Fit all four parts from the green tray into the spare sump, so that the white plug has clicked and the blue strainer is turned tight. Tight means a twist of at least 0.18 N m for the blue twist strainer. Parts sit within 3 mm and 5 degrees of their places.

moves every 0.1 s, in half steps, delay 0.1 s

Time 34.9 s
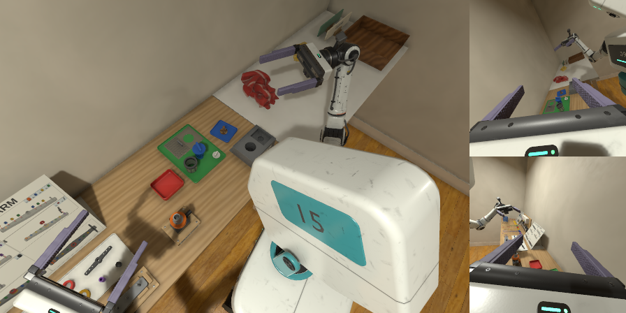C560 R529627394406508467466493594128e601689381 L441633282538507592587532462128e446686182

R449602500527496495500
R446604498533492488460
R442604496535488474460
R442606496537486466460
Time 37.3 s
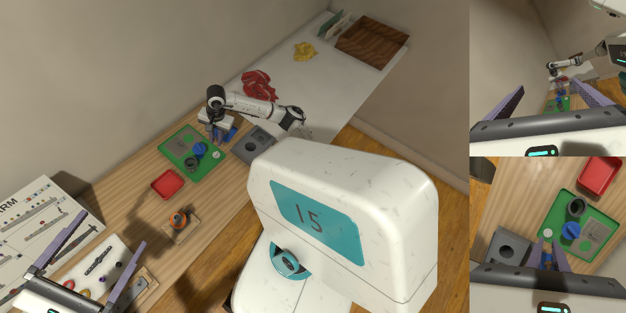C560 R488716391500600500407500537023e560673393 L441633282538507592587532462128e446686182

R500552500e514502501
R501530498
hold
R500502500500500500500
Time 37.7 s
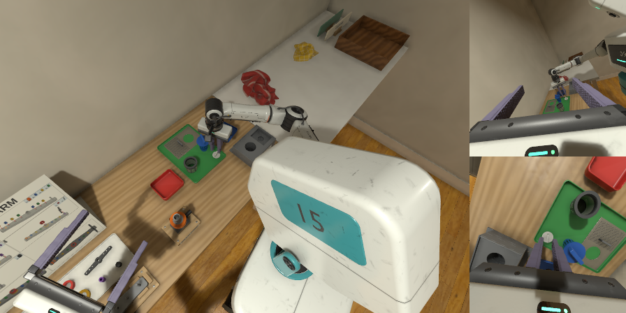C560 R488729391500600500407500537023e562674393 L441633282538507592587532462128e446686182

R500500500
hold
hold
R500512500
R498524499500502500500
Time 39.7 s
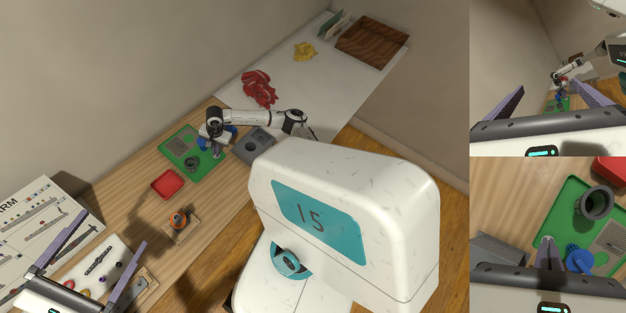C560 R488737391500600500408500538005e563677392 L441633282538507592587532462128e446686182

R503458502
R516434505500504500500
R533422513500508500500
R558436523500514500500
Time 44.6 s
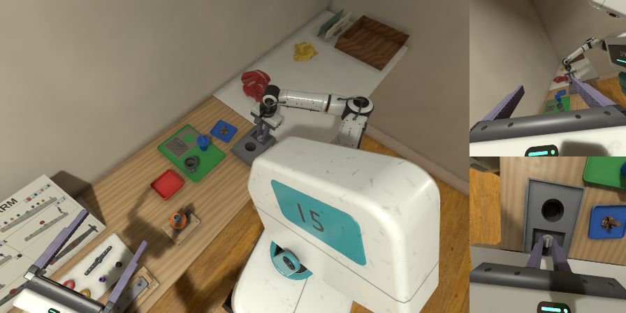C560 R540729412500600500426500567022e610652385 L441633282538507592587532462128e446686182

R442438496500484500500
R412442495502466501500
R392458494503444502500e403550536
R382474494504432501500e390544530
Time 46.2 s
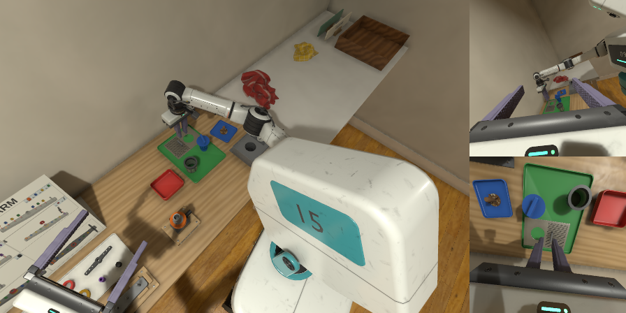C560 R447722406493600506433500426022e522663378 L441633282538507592587532462128e446686182

R485554503
R498532503
R500514503502500501500
R500504500
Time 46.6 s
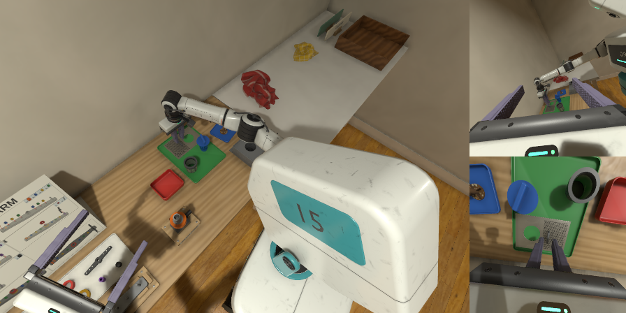C560 R445730406492599507432500426022e520666376 L441633282538507592587532462128e446686182

hold
hold
hold
hold
R499514502
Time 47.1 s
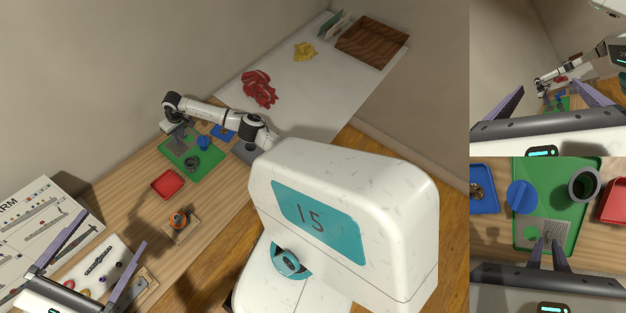C560 R445730406492599507432500426022e521666376 L441633282538507592587532462128e446686182

R499530502500502500500
R500536500
R500534500
R500526500
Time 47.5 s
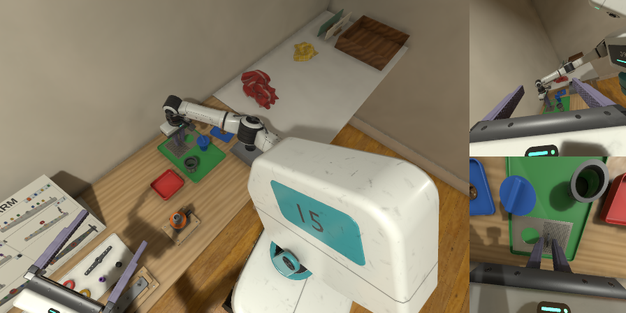C560 R445737406492599507432500427022e520669375 L441633282538507592587532462128e446686182

R500516500
R500506500
R500502500
hold
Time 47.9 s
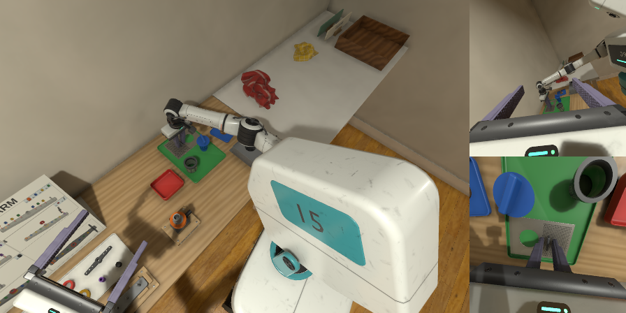C560 R445740406492599507432500427022e520670375 L441633282538507592587532462128e446686182

R500500500500500500478
hold
hold
hold
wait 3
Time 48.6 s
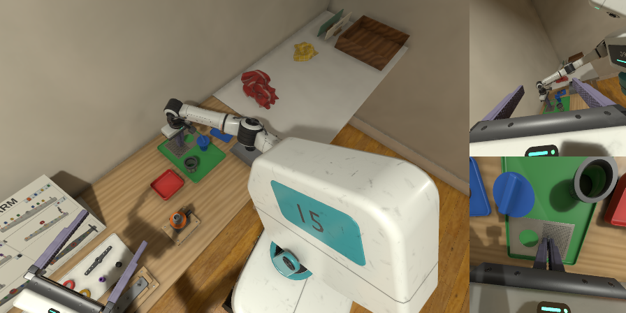C560 R445740406492599507432500427005e520670375 L441633282538507592587532462128e446686182

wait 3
R500478500
R500452500
R502418501
R509396502500504500500
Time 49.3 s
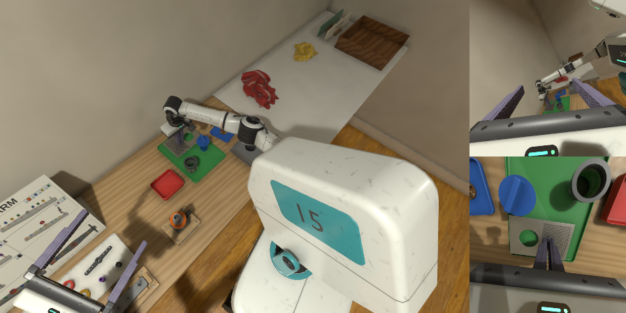C560 R445732406492599507432500427005e521666376 L441633282538507592587532462128e446686182

R520390500498518499500
R533402500498536499500
R547436501498550499500e534492524
R560472501497560500500
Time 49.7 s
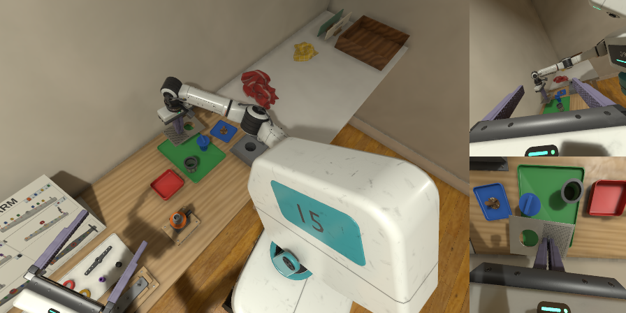C560 R450710407494599509419500441005e526659381 L441633282538507592587532462128e446686182

R570494502497572500500
R577498502497582500500
R580500499496586502500e570500534
R580502499496586502500e571484533
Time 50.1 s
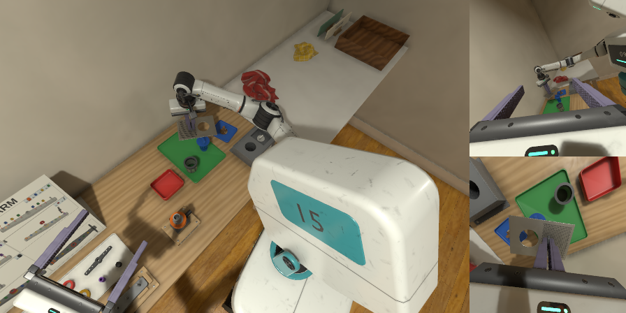C560 R464708407497599510401499487005e536662387 L441633282538507592587532462128e446686182

R580502499494586501500e570480527
R580502499494586501500e565492521
R580502499497586500500e570490517
R580502499499588502500e573490514
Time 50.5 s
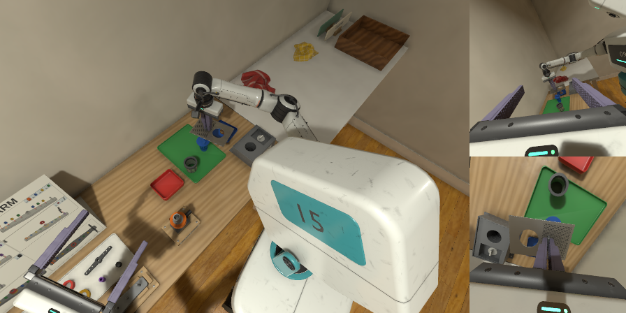C560 R484708407502600507418497557005e557659394 L441633282538507592587532462128e446686182

R577500499499588502500e569498509
R577502499499586502500e572498506
R578504501499586502500e573502501
R578502501500586503500e572500498
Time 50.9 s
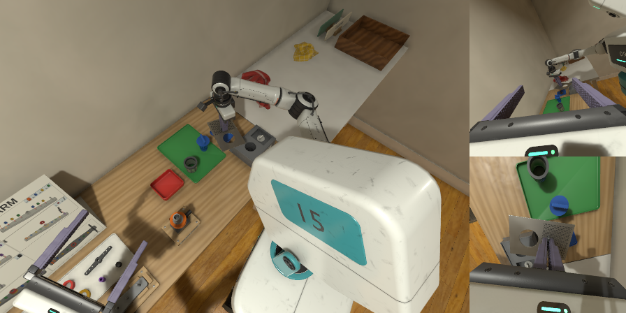C560 R501708407504600505471496596005e573659396 L441633282538507592587532462128e446686182

R577504499502586501500
R578508498500586500500
R584514500499584502500
R588522501502576501500
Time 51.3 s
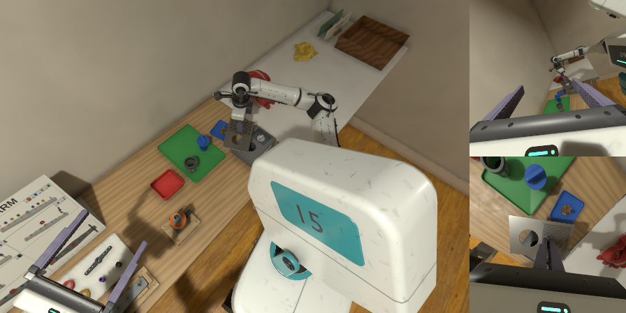C560 R519710406505600503536496593005e591658393 L441633282538507592587532462128e446686182

R581536500500554500500
R566548501500532500500
R537544501500514500500
R513532500500504500500
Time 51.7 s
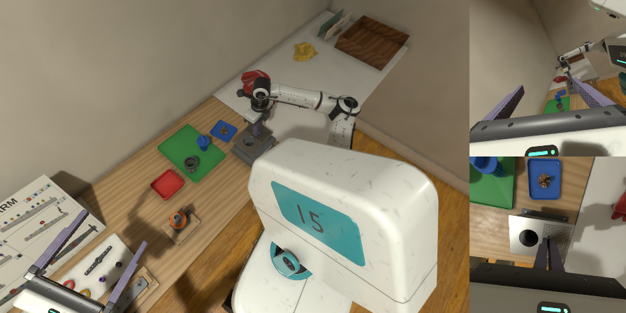C560 R534717407505600501566496575005e604656389 L441633282538507592587532462128e446686182

R502518501
hold
hold
hold
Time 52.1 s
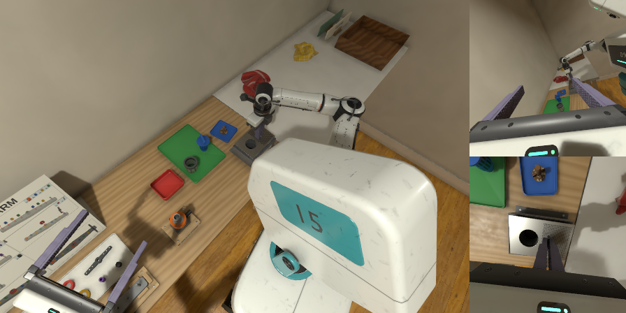C560 R536722407505600501567496574005e605656388 L441633282538507592587532462128e446686182

hold
R498506499
R500512497
R499512494498500499500
R501508493497500498500
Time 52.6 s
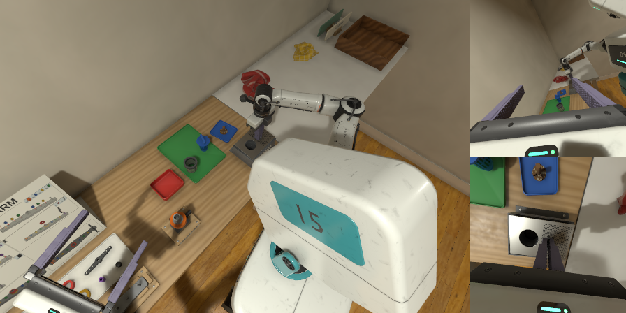C560 R536724406506600501567496574005e605656388 L441633282538507592587532462128e446686182

R501510493492500497500
R500512497488500499500
R500510500490500500500
R500508503494500498500
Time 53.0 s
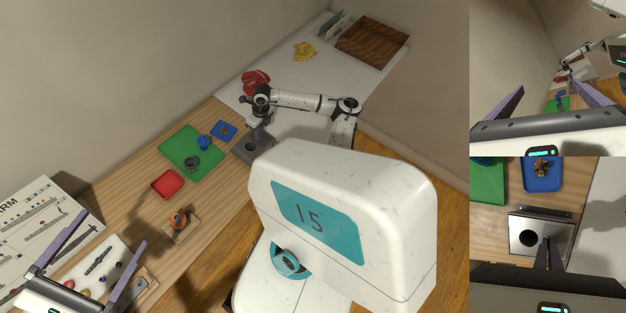C560 R536726406507600494567500574005e603657389 L441633282538507592587532462128e446686182

hold
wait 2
R500502500500500500517
hold
hold
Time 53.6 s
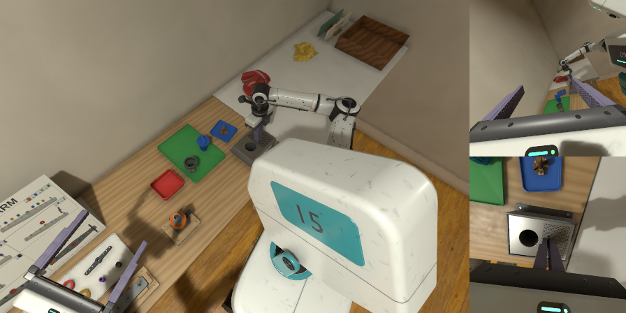C560 R536726406508599493567500574005e602657389 L441633282538507592587532462128e446686182

hold
R500496500
R500480500
R494462498
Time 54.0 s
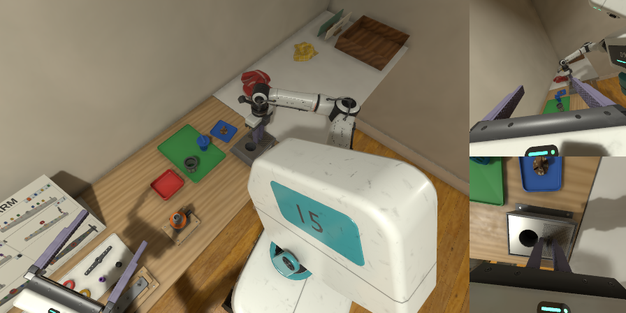C560 R536726406508599493567500574022e602657389 L441633282538507592587532462128e446686182

R470446487499492504500
R443438476497482510540
R416452465496466518540
R398472458496450525540
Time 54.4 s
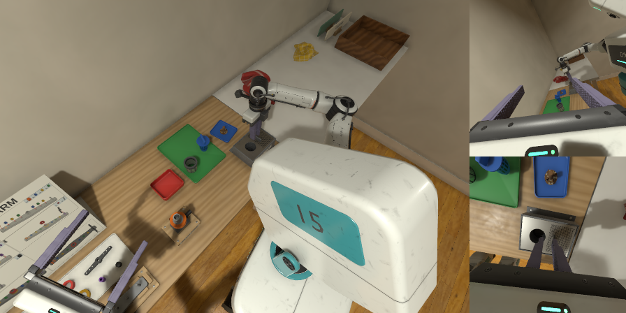C560 R529715403505600492562503578022e599657391 L441633282538507592587532462128e446686182

R391488455498444529540
R387496452499442530537
R387500452502442530500
R388500455505444532500
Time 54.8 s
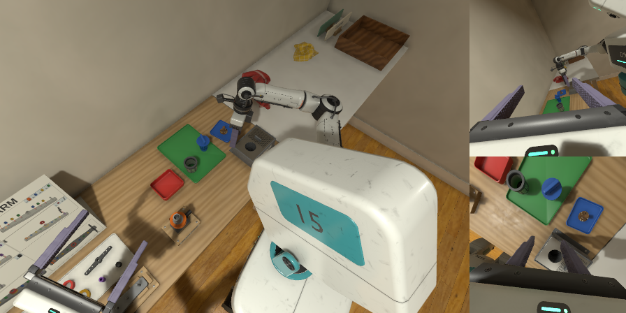C560 R502712392486598489517514598073e583661395 L441633282538507592587532462128e446686182

R389500454508444535500
R390498452510446533500
R391502455511454529500e442514500
R395510456510466523500
